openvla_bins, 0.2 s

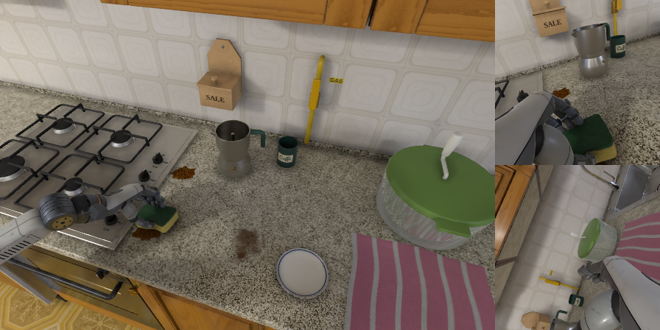R 132 228 314, -34 -77 53, 90 -11 42, 96, tips 15 -12 123, 21 106 124, 4 106 125, -13 107 122, -28 104 102. L -243 127 745, 51 60 62, -32 80 -50, 44, tips 17 -17 125, 21 -74 126, 4 -76 126, -13 -72 122, -28 -72 109. Camera 649, -1 -71 -71

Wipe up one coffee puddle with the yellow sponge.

128 128 128 128 128 128 255 128 128 128 128 128 128 128 128 128 128 128 128 128 128 128 121 141 121 128 133 134 75 128 128 128 128 128 128 128 128 128 128 128 128 128 128 128
